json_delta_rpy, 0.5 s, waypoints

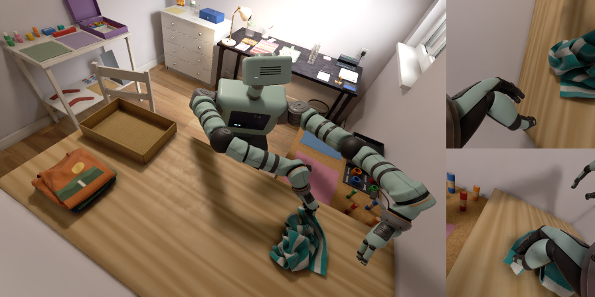R 525 237 41, -13 20 -97, 83 56 0, 1, tips 11 35 103, 14 49 105, 3 49 104. L 731 303 192, 28 20 -94, -58 82 0, 40, tips 13 -13 105, 18 -66 105, 4 -65 105. Base. Camera 912 -186 794, -66 8 -75, -2 99 12

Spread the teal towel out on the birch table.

{"right": {"position": {"x": -6.6, "y": -10.8, "z": 1.3}, "rotation": {"roll": 0.3, "pitch": 0.5, "yaw": 1.2}, "grip": 0.00, "thumb": {"thumb_x": 4.4, "thumb_y": 21.9, "thumb_z": -10.9}, "index": {"index_x": 3.1, "index_y": -15.9, "index_z": -6.2}, "middle": {"middle_x": 0.3, "middle_y": -4.8, "middle_z": -2.1}}, "left": {"position": {"x": -0.1, "y": -0.1, "z": -0.5}, "thumb": {"thumb_x": -0.2, "thumb_y": 0.4, "thumb_z": 0.0}, "index": {"index_x": 0.1, "index_y": -0.5, "index_z": 0.0}, "middle": {"middle_x": 0.0, "middle_y": 0.1, "middle_z": 0.0}}}
